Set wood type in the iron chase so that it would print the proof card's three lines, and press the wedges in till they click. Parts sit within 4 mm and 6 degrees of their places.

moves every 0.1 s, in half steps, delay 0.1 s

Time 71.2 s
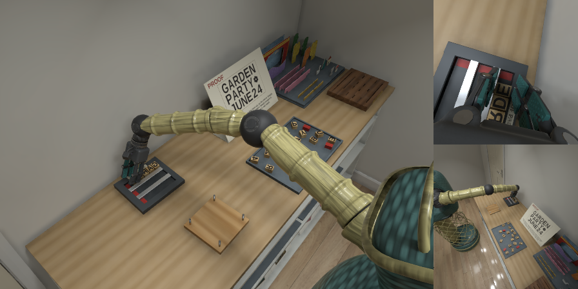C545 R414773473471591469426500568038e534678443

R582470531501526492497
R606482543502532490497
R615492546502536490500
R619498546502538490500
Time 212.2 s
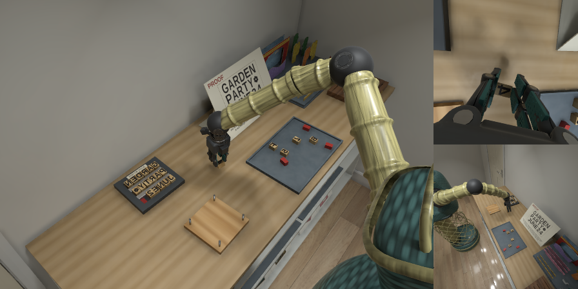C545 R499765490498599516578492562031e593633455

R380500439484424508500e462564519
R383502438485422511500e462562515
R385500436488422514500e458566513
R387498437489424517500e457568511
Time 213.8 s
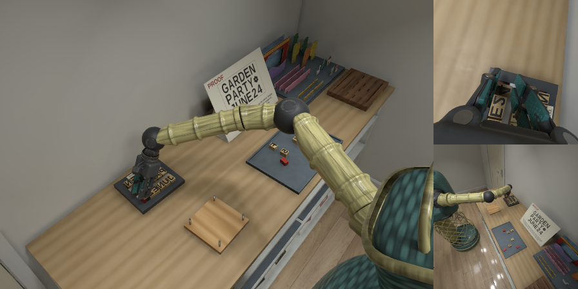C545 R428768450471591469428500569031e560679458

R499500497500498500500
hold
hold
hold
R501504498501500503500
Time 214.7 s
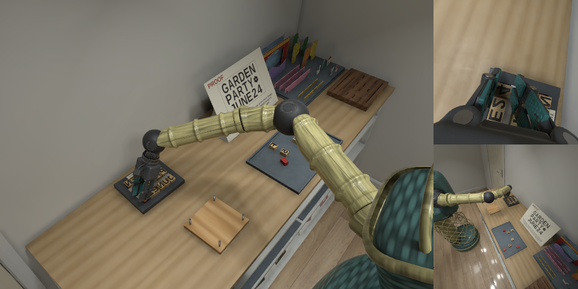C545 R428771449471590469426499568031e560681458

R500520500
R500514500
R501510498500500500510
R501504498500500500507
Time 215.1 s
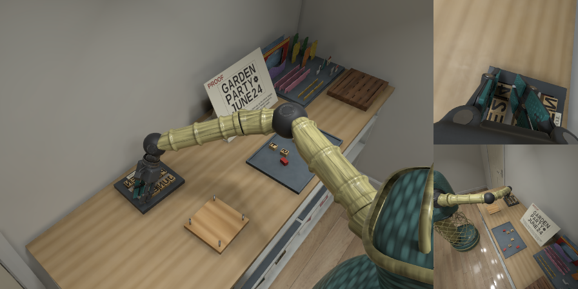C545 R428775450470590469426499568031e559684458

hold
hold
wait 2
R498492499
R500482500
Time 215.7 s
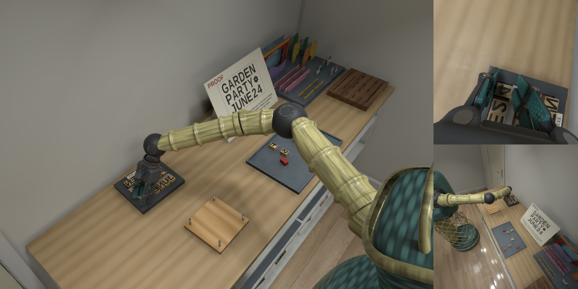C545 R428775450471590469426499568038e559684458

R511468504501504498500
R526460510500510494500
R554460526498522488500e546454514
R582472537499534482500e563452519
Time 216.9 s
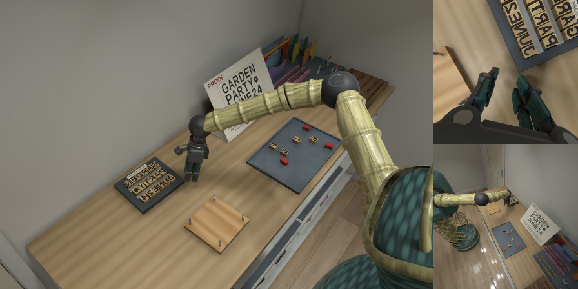C545 R479767473482598488494512599038e596658464

R630502557507554483500e582466494
R632502558506556485500e581468492
R633502560508556486500e582470488
R636500559510556487500e583476486
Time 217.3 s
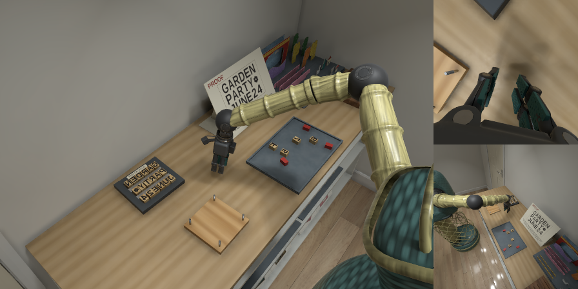C545 R507767485490599497535507593038e615651463

R636500557511554489500e587480483
R636498557512554492500e587484481
R637498555512556492500e588490479
R640498554514556493500e589494478
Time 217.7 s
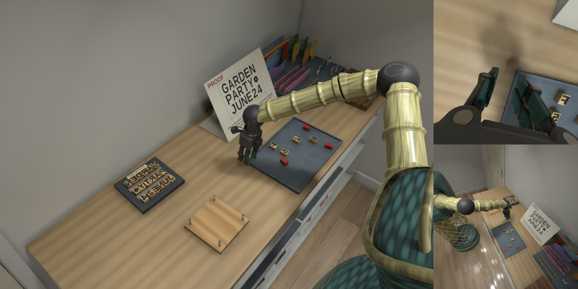C545 R537767498497600507570497571038e635647459

R641500552515556495500e593498473
R641498552517556496500e594508471
R641496552517556496500e594516469
R639496550518554499500e596524465
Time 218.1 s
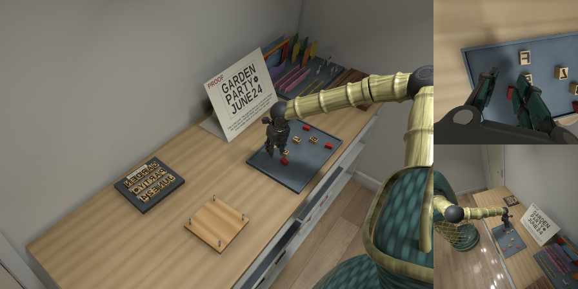C545 R567767509504599517593490536038e656647453

R633498545517550500500e590530465
R624498541517548500500e584528463
R616496538519546501500e552496467
R612498537519544501500e529468471
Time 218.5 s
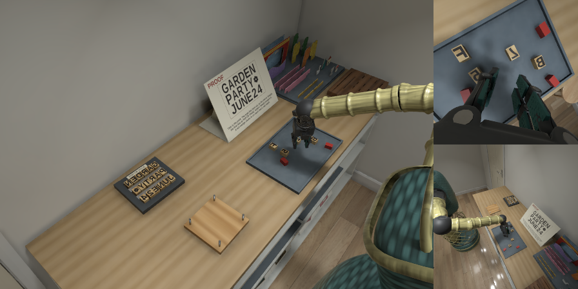C545 R595766519511596526599490498038e676654445

R603500533516540502500e498436478
R593502527516536502500e464412488
R577504523514530502500e452422496
R559504515512524503500e459450501
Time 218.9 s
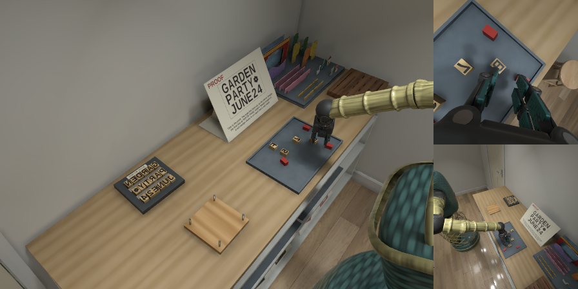C545 R619768527516593533594495467038e677642440

R542504508508516501500e470474505
R527502502506510500500e480490507
R515502500504508500500e484498508
R506502500e483502510
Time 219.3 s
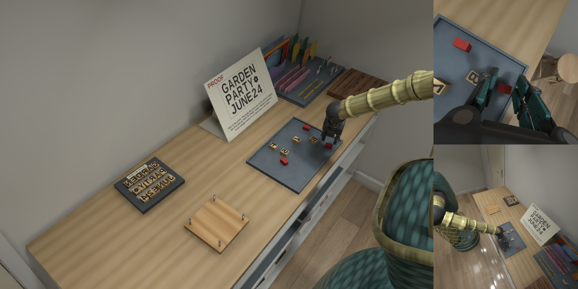C545 R630769530519591536589500455038e669631439

Re489508511
hold
hold
hold
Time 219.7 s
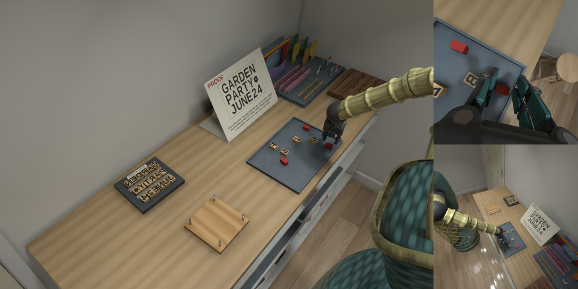C545 R630769530520591537588500453038e665629440

hold
hold
hold
hold
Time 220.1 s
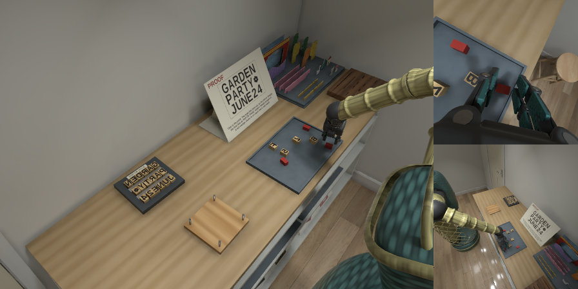C545 R630769530520591537588500453038e666630440

hold
R503504503
R504502501
hold
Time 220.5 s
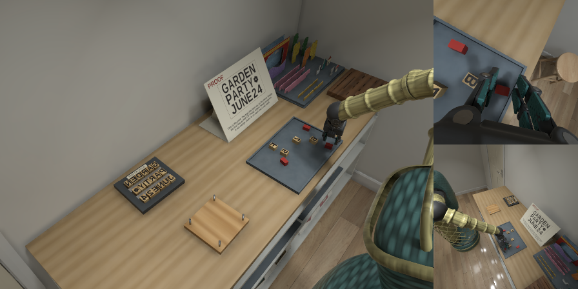C545 R631770531520591537588500453038e666631441

R497496497
hold
hold
R494498493e491500505
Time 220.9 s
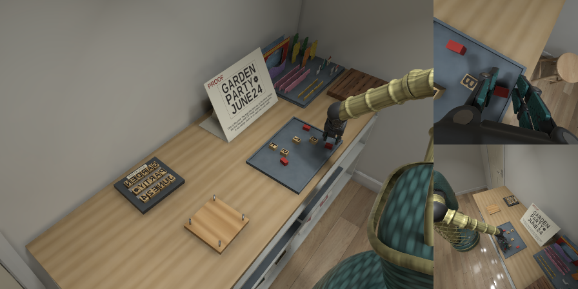C545 R631771531520591537588500453038e666631441

R491502490503500499500e477496508
R492504493e474496511
R496508494e478504513
R497512497e490514513
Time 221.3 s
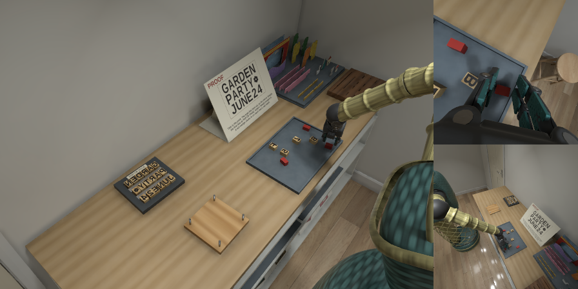C545 R631772530520590538588500453038e661628441

R500520496e501526513
R501518498
R502512501499500502485
hold
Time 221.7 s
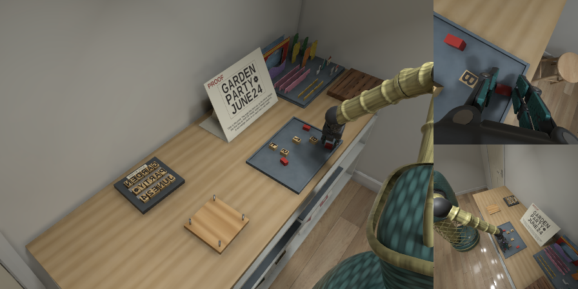C545 R630774529520590538588500453038e659629443

R504506501500500500500
hold
hold
R501494503
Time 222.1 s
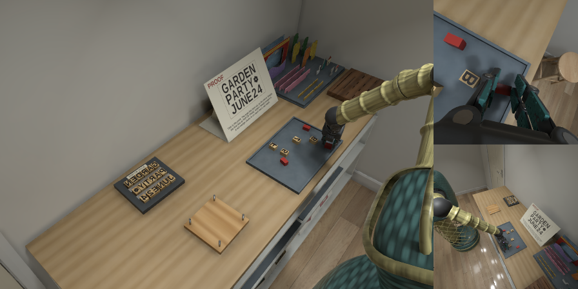C545 R630775529520590538588500453031e659631444

R502482501
R498462499
R493446497500498500500e504468480
R473446491496492499500e502474484
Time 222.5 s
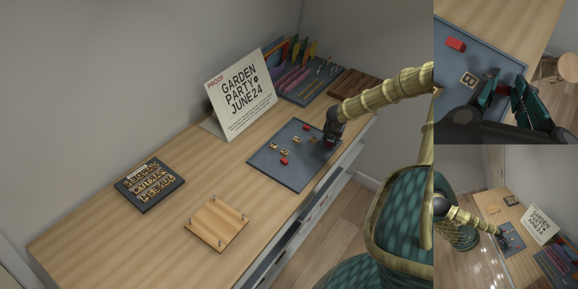C545 R631771530520590538588500453031e659627442

R450458484493486495500e494484493
R414474478488474493500e482498508
R384490472483464493500e473512519
R366500468481458493500e465522527
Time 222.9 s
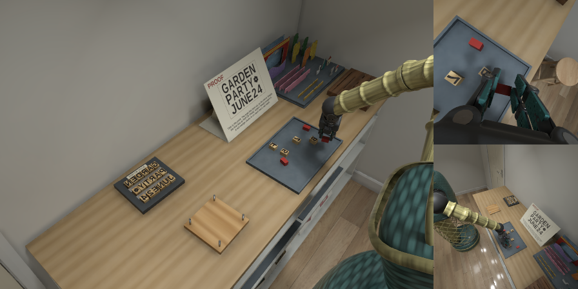C545 R624763529519591536592497461031e657622440

R359502465481454494500e462526530
R357502464480452496500e461530532
R359502465482452497500e457532532
R361504465481452499500e453532531
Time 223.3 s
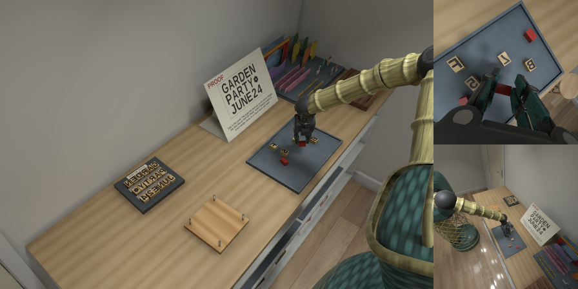C545 R590763521513595527599487498031e646625446

R362506468482450501500e447530530
R363508466484450502500e441528528
R362504464484450502500e438530527
R357500459486450503500e435530523
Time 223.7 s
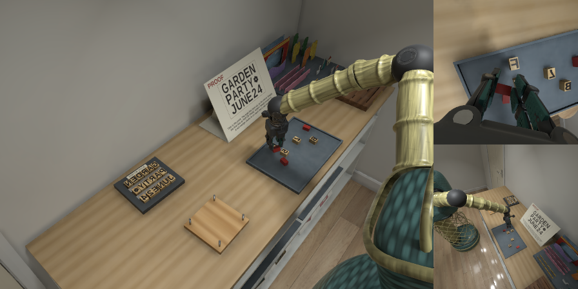C545 R560764513506598518593488535031e633630452

R356498457487450506500e433532522
R360500456487450506500e432532520
R363500460489450506500e428534518
R361500459488450508500e427538516
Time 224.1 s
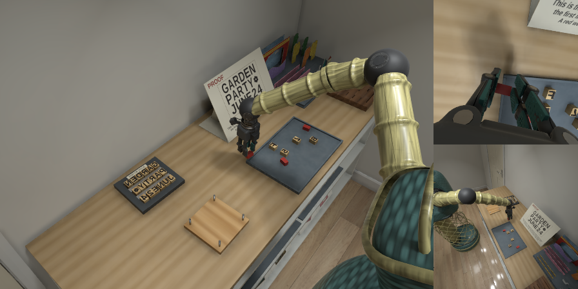C545 R529764504500600508573494568031e617637457

R360498456490450509500e426540513
R363498455491450511500e425542511
R365498456493450512500e423544508
R366498457493450512500e422546505
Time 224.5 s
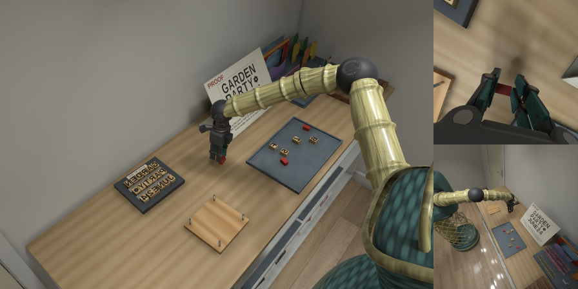C545 R499764495493600499543504590031e600645460

R366498457492450514500e419548502
R367498455494452515500e419550498
R367498455496452516500e419554493
R369496456497452518500e418556490
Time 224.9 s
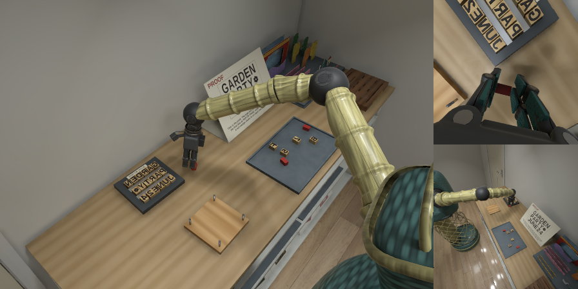C545 R470764485487599489506511599031e582655461

R370498458497452518500e414558484
R372498459498452521500e413558480
R375498458498454521500e415560474
R382498461500458522500
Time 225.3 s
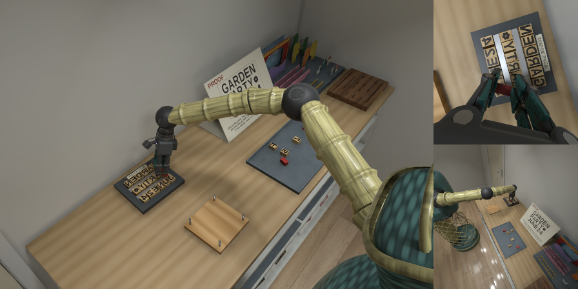C545 R441763476481596480468513594031e562667457

R391504465501460520500
R406510471501466518500
R420516474502470516500
R437518481503476514500
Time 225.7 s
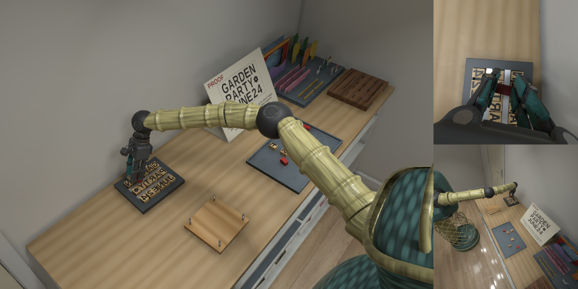C545 R418764467475593473440507580031e544679450

R451520487502482512500
R466516493501490509500
R478512495502494505500
R489506496501496503500
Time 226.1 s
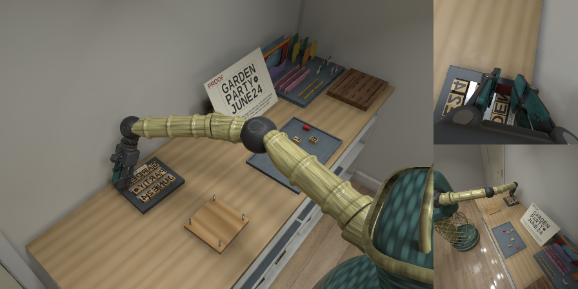C545 R406768464472591469429502570031e534687443

R494502498
hold
hold
R500500500
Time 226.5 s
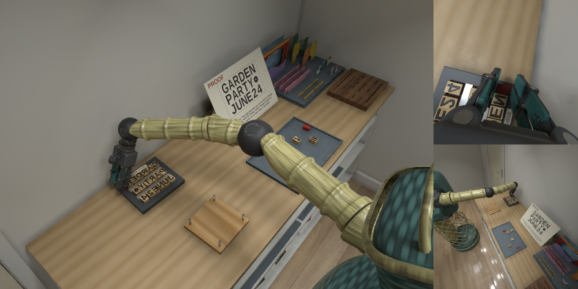C545 R404768463471591469427500569031e532689442

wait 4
R499498497
R497496497
Re504504501
hold
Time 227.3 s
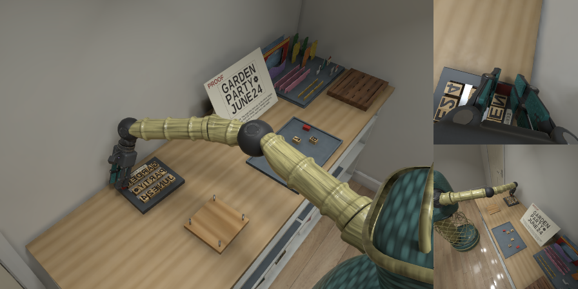C545 R404768463471591469427500569031e532688442

R500498500
R500498500
hold
R503502499501498503500
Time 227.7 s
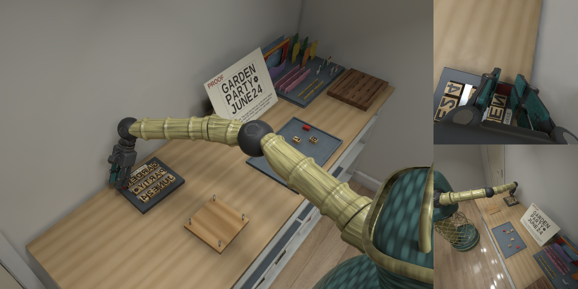C545 R404768463471591469427500569031e532689442

R504504500
R504508501502498501500
R504514501
R505512504
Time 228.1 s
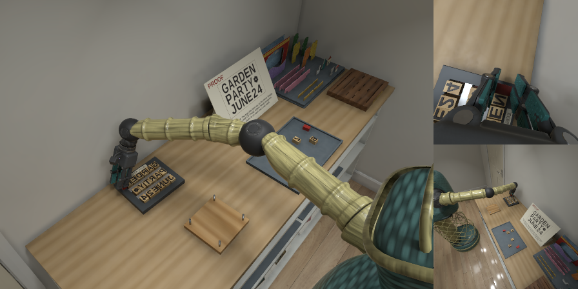C545 R405769463471591470426499568031e533689443

R507506509
R510500513
R513500512
R511500511
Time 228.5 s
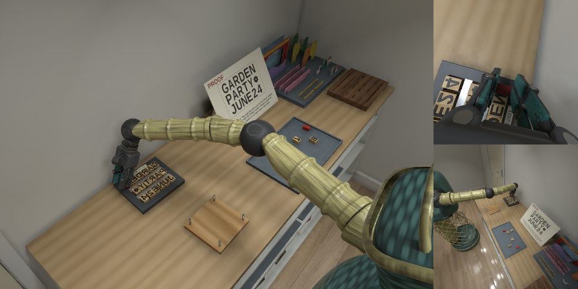C545 R407771465471591470426499568031e533690443

R510500508
R507502505
R503504503
R501508503
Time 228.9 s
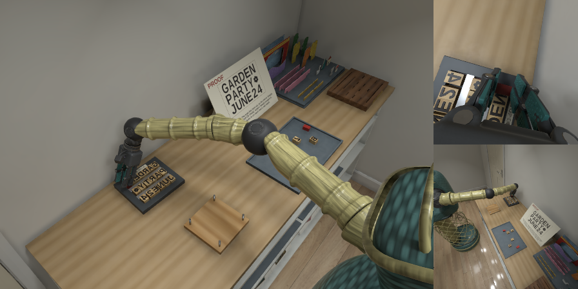C545 R408771467471591470426499568031e535689444

R500510500
R501512498
R500512500e500514500
R498510499
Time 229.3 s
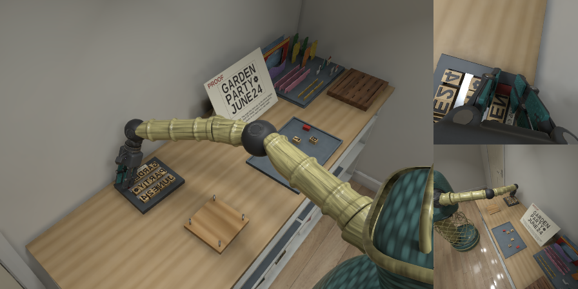C545 R408773467471591470426499568031e535691444

R500512500
R501514498
hold
R499510497
